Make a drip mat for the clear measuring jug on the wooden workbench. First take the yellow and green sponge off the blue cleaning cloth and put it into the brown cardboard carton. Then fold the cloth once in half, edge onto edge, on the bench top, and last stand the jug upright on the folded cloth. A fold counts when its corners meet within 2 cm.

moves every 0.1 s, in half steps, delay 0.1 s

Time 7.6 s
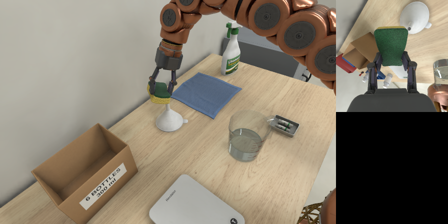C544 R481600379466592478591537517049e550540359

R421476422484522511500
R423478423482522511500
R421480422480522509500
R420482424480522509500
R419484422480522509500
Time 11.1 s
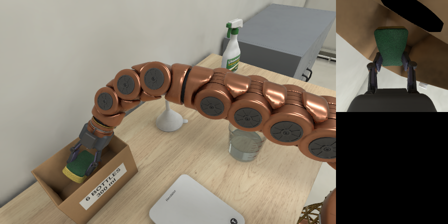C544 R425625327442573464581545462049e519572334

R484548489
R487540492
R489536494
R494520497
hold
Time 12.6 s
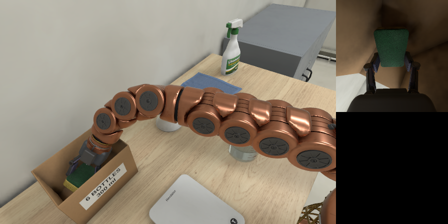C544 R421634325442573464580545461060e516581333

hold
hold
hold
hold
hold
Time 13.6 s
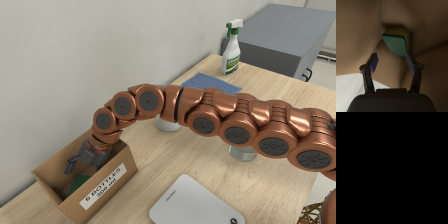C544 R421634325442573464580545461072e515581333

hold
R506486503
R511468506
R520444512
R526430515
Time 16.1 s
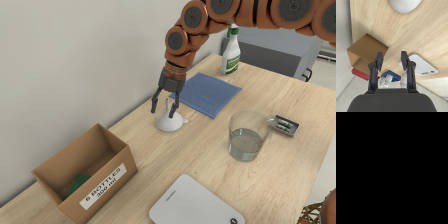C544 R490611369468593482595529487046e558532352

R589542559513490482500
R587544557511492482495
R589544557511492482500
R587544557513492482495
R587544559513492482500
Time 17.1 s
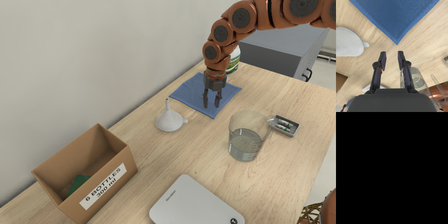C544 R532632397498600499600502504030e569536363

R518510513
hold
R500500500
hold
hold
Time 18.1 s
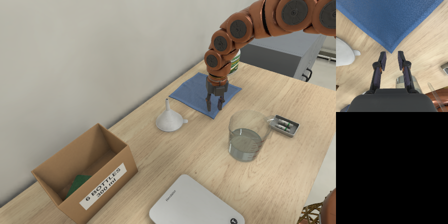C544 R534642399500600500600500505030e567542366

R498542502
R500530500500500500500
R500522500
R500510500
R500504500500500500497
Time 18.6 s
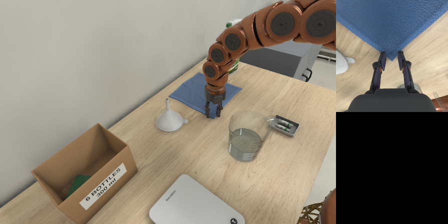C544 R534648399500600500600500505030e565546368

R500506500500500500509
hold
hold
hold
hold
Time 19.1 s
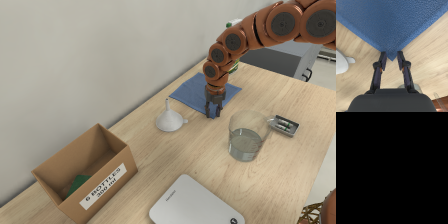C544 R533649399500600500600500505029e565546367

R502504498500500498490
R502504498500500498490
R500504498498500500490
R500506500498500500490
R500506500498500500490
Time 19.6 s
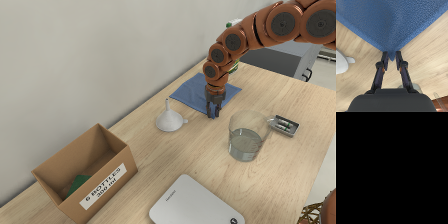C544 R533648399500600500600500505016e565546367

R502504498500500500492
R502504498500500500495
hold
hold
hold
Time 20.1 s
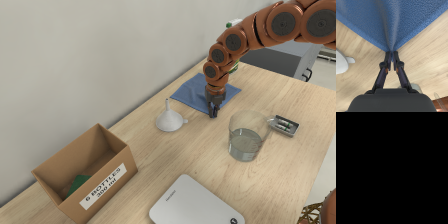C544 R534649399500600500600500505005e565546367

R500502500
R500500500498500498490
hold
R502500500
hold
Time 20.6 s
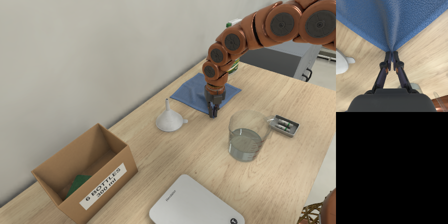C544 R534648399501600500600499505004e565546367

hold
hold
hold
R497488504500496500500
R492472509500488502500
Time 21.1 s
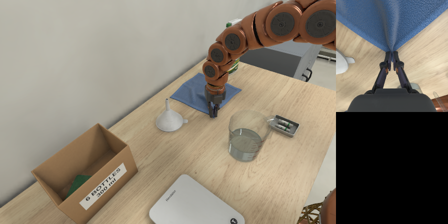C544 R534648400501600500600499506004e565546367

R484452519502476502500
R476442530502466500500
R468442539500454500500
R463450544500444500500
R463460546500440500500
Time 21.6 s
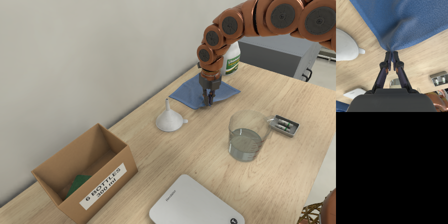C544 R527634407500600500592500539004e564543370

R463468544502440500500
R465482546502440500500
R463486544502440500500
R465496545502440500500
R463500544504440503500
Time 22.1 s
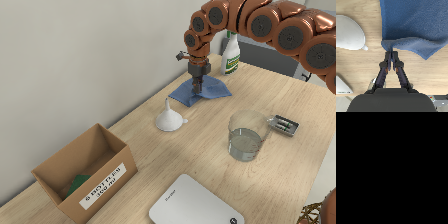C544 R518629419500600500559500581004e556552376

R466510543505440505500
R468518541509440506500
R472532540511442506500
R473538534513448506500
R479544525509460506500
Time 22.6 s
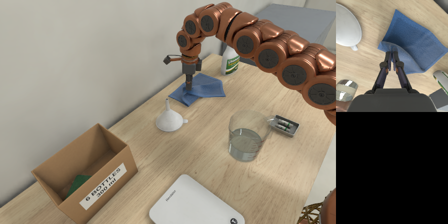C544 R510634429495600506512495599004e552565382

R487542518506472503500
R492538513504482501500
R492530509504486501500
R497518506
R500506502
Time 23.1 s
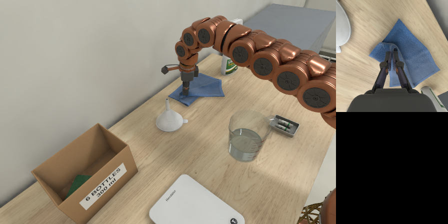C544 R507643432493599508495492600004e552571385

hold
hold
hold
R500500500500500500525
hold
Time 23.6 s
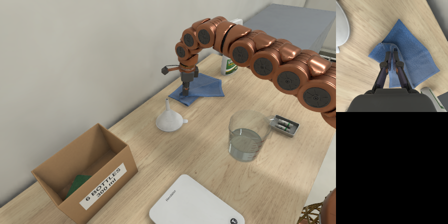C544 R507643432492599508495492600006e552571385

hold
hold
R502500500
hold
hold
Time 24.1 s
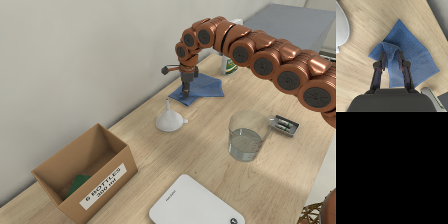C544 R507643432492599508495492600029e552571385

hold
R500484500
R502464500
R516446501500510502500
R538440503498522502500
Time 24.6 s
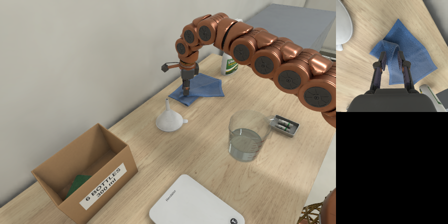C544 R508637432492599508498492600029e553567384

R569460502494540499500
R591494500490554498500
R605506503488562498500
R605510503489564496500
R601510502491560494500
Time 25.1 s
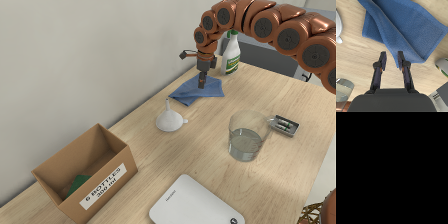C544 R532633433495600504544499590029e567553385

R593512501491554492500
R572506505495544495500
R548506503497530495500
R524504500498516498500
hold
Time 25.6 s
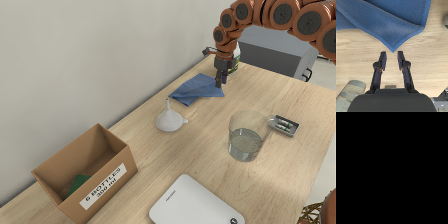C544 R548635434500600500571500570029e577549387

hold
hold
R500510500
R502524500
R502540500
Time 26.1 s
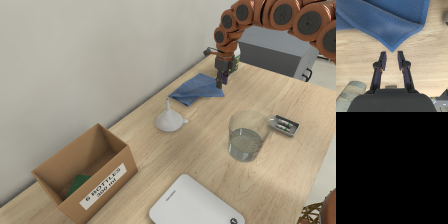C544 R548638434500600500572500570029e576551387

R502548498
R500546498
R500534498
R500524500
R500516500
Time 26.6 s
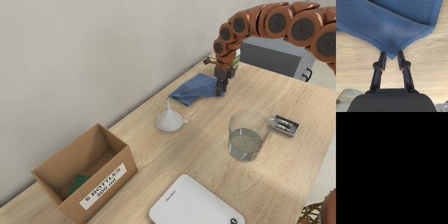C544 R548648433500600500571500570029e575556389

R500508500
R500504500500500498500
hold
hold
R500504498500500500490
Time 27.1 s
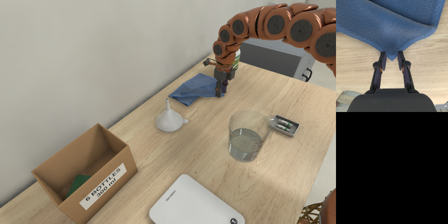C544 R548648433501600500571499570029e575556389

R500504498500500500490
R500506500498500500490
R500506502498500500490
R500504500500500500491
R500504498500500500492
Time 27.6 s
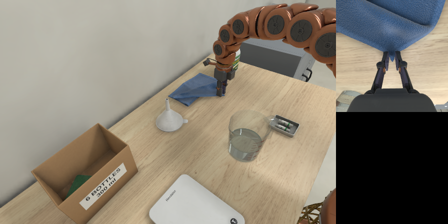C544 R548648433500600500571500570010e575556389

R500504500500500500495
hold
R500504500
hold
R500502500
